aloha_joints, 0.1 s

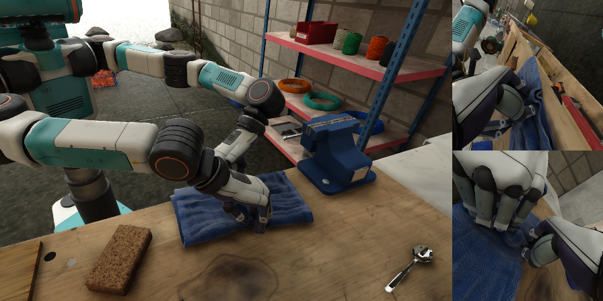R joints 99 11 -89 38 100 -51 -32, 789 -35 177, 17 -6 -98, 62 78 6, 1, tips 18 46 117, 25 62 123, 3 62 123, -13 56 119, -28 58 108. L joints 98 8 -87 25 132 -83 -112, 707 23 178, 28 -24 -93, 50 86 -7, 12, tips 12 -28 122, 21 -57 122, 4 -52 124, -12 -55 119, -27 -59 108. Torso joints 276. Camera 914 -318 566, -44 69 -58, 84 55 2
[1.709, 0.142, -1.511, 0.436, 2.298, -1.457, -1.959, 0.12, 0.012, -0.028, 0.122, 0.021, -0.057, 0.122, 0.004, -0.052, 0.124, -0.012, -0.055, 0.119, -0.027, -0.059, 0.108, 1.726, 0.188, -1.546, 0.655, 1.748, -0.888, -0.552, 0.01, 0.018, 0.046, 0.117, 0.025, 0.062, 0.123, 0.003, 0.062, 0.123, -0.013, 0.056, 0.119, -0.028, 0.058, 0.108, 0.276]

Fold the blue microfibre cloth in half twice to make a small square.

[1.704, 0.132, -1.511, 0.414, 2.299, -1.465, -1.967, 0.00, 0.015, -0.031, 0.122, 0.021, -0.053, 0.121, 0.004, -0.047, 0.123, -0.012, -0.050, 0.119, -0.027, -0.055, 0.108, 1.721, 0.180, -1.546, 0.641, 1.750, -0.891, -0.561, 0.00, 0.021, 0.071, 0.102, 0.020, 0.040, 0.115, 0.004, 0.048, 0.118, -0.013, 0.056, 0.119, -0.028, 0.057, 0.108, 0.276]
